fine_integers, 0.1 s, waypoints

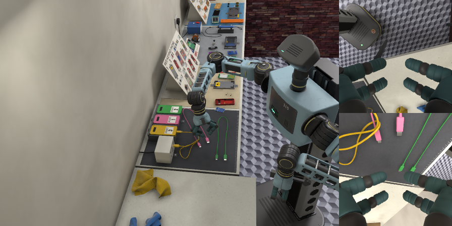R 420 -170 111, -8 31 -95, -99 10 12, 23, tips 19 -20 109, 19 19 109, -19 19 109, -19 -19 109. L 313 318 200, 0 0 -100, 70 71 0, 26, tips 19 21 109, 19 -21 109, -19 -21 109, -19 21 109. Base. Camera 844 914 1321, -17 -73 -66, -94 32 -11
42041,-16986,11060,-19649,22230,4317,2295,1857,-1971,10869,1857,1944,10891,-1857,1945,10891,-1857,-1949,10891,31259,31796,20044,11940,29008,17,2565,1857,2111,10898,1857,-2074,10905,-1857,-2066,10888,-1857,2087,10915,0,0,0

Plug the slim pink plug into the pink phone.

42738,-17448,8644,-22417,20341,2486,2396,1857,-1998,10892,1857,2000,10896,-1857,2000,10896,-1857,-2002,10896,31284,31748,20023,11943,29006,2,2540,1857,2077,10894,1857,-2021,10891,-1857,-2033,10859,-1857,2050,10906,-4,12,14
